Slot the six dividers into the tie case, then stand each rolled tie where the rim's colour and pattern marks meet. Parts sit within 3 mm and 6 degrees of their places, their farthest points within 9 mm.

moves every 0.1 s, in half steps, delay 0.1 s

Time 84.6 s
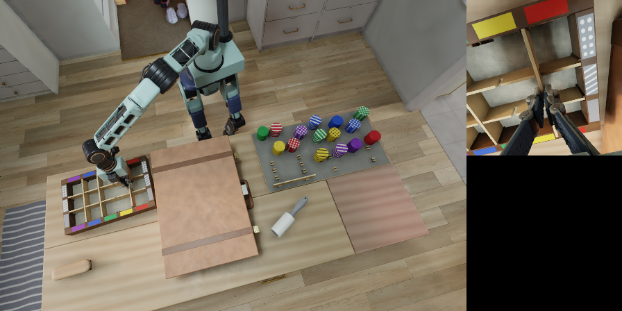C568 R382763324505598483595501532004e439665392

hold
hold
R500500500
hold
hold
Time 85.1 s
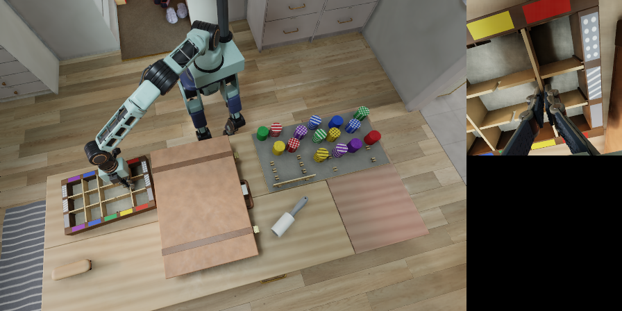C568 R382765324505599484595501532004e439666392

hold
R500500500500500500513
hold
hold
hold
hold
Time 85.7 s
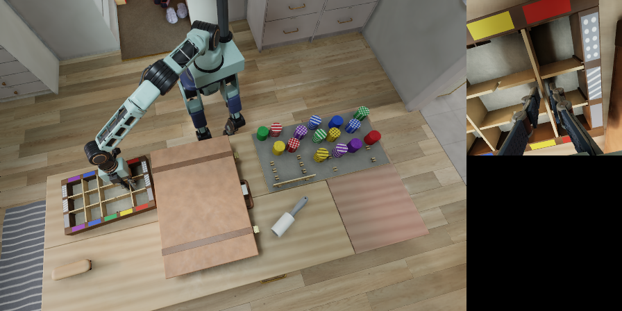C568 R382765324505599484595501532019e439666392

R500486500
R500466500
R508440500500496498500
R520420499500492498505
R537412500498488500500
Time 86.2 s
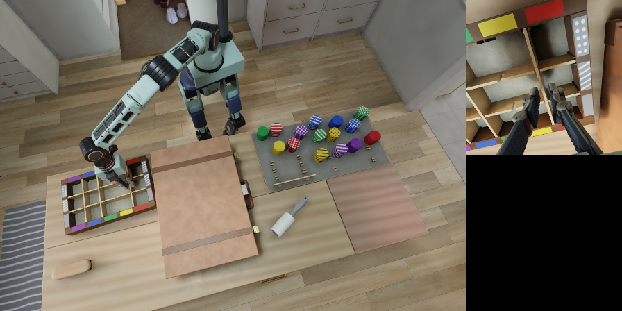C568 R384756324506598483594500534019e440662393

R553408500498486499500
R562412500500486498500
R567418499500484498500e546448520
R576422499498482499500e548450522
R582428501498480499500
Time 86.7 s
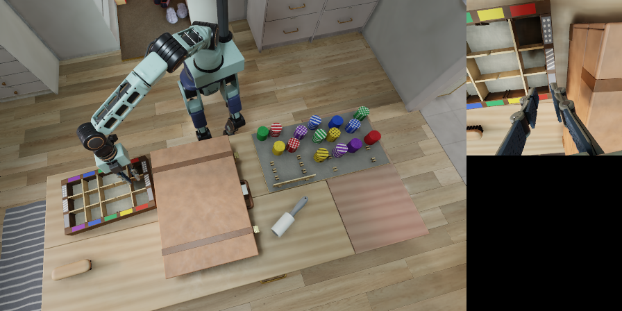C568 R399732323509598482589501547024e450645399

R587440502497480497500
R595452503499478496500
R601466503499476496500
R606480504497474497500
R606490506497472497500
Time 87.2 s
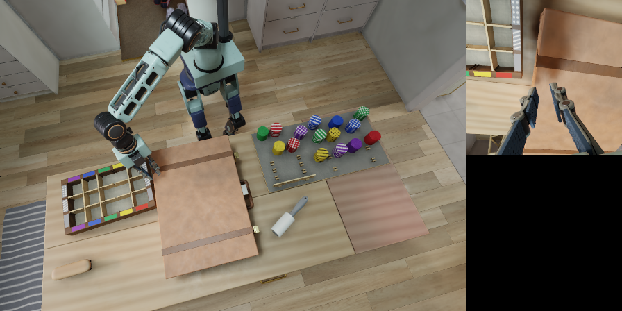C568 R425718324515597481577501564024e462632407

R606496506497472497500e539478520
R606502504497472495500e537484516
R608504506499470494500
R606504506499470494500
R608504506497468495500
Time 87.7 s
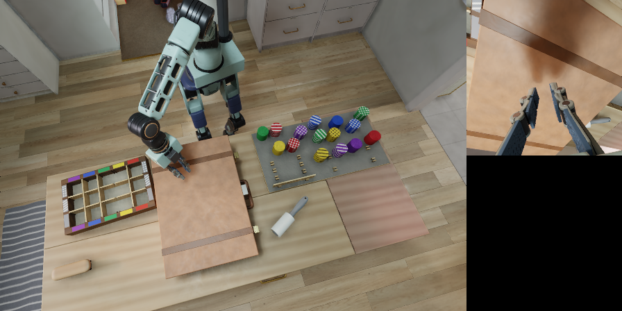C568 R455718325523596484556500583024e473626413

R606504506497468495500
R606504506499468494500
R608504504499470494500
R610504505499470494500e530508497
R606508506499472494500e531512493
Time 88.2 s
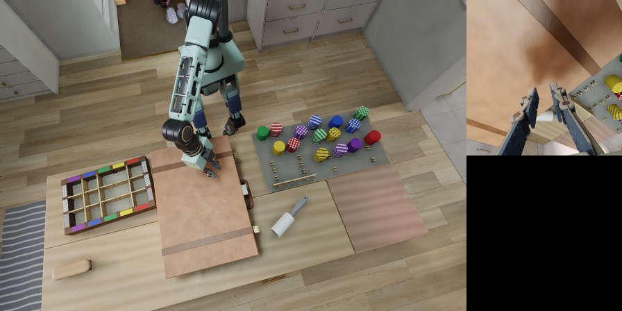C568 R485719326531594490529501596024e479625415

R608512506499472494500
R606518504501474494500
R602524505501474494500
R604532505499476496500
R603536503499478496500
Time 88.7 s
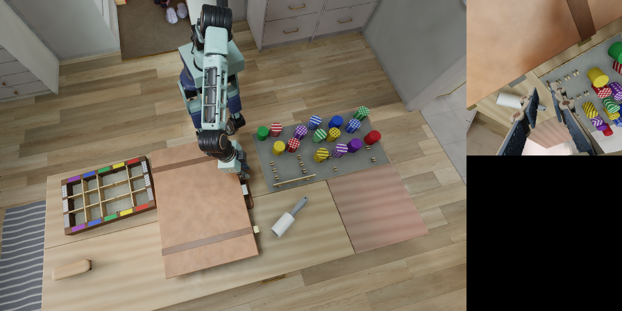C568 R514724327537593499504500600024e487629412

R601538503499480496500
R599540504499482496500
R599540504499484496500e543542480
R597542504501484496500e545548479
R593546503501486496500
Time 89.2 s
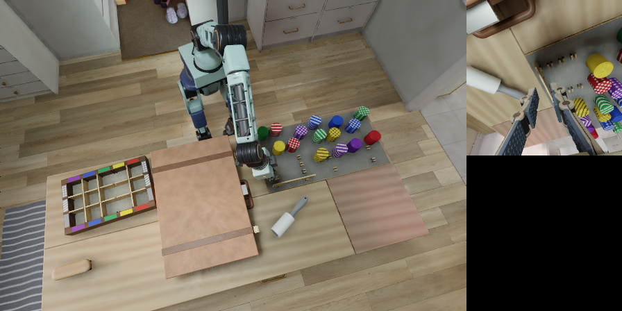C568 R543735328539592506485500599024e497640405

R589548502499486496500
R566544501499490496500
R537538502500494498500
R515524501
hold
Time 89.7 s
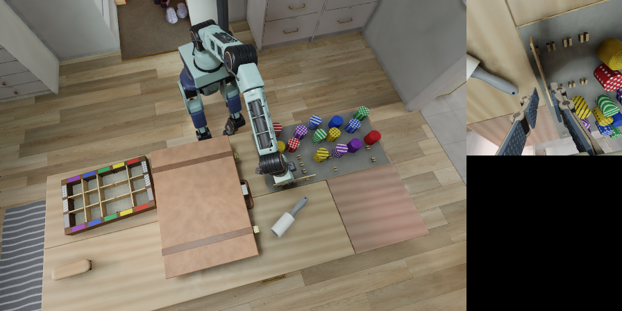C568 R560747328540591511475499597024e506654400

R500500500
hold
R500500500
R509506502
R522514505
R528520508
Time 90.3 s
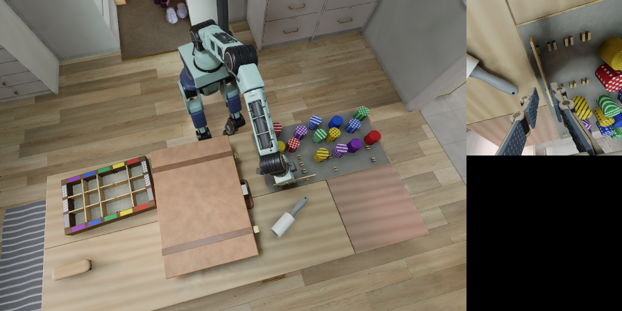C568 R561747328541591510476500597024e506654400

R528520508500500498500
R524518505
R520520506
R515520505
R513518503
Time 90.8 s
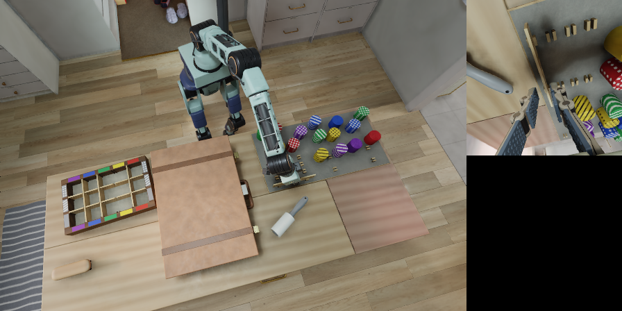C568 R568753330541590510476500597024e510658399

R506526501
R502536500
R500538500
R500534500
R500526500
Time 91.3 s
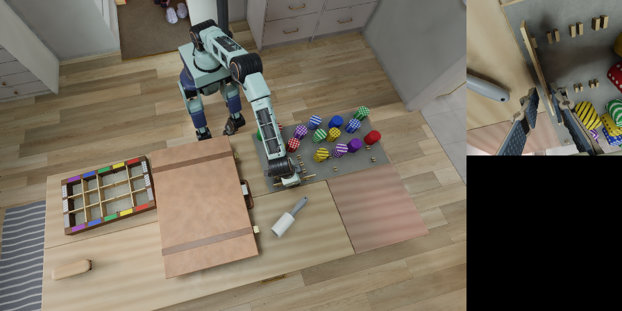C568 R570761330541590510476500597024e511662398

R500514500
R500506500
hold
hold
hold
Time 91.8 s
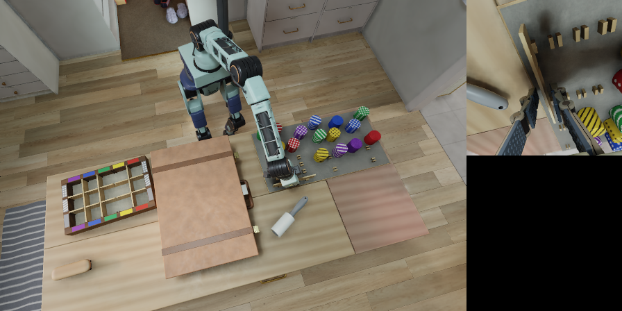C568 R570765330541590510476500597024e511665397

R500500500500500500476
hold
hold
hold
hold
hold
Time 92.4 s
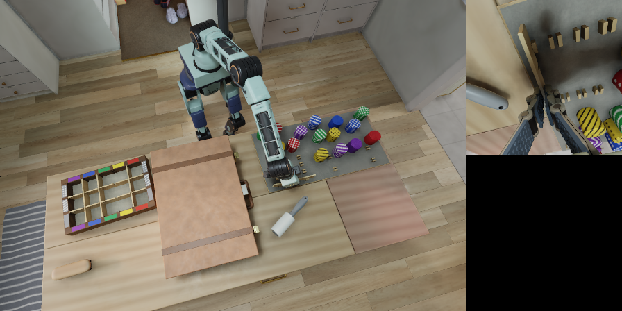C568 R570765330541590510476500597004e511665397

R500492500
R500474500
R500450500e503474514
R500424500
R492412500500502500500
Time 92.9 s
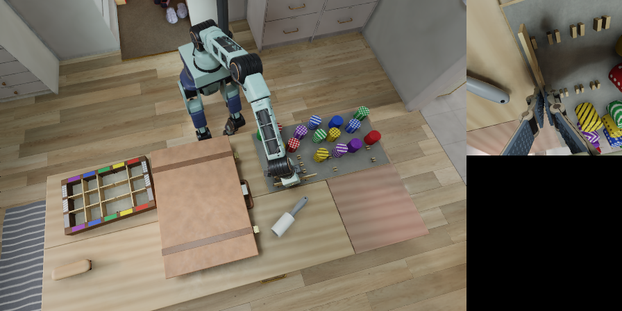C568 R570759330542590510476501597004e511661399

R469410499500506500500
R446416498500510500500
R432424497502512501500
R423426495502512501500
R419430496500512500500
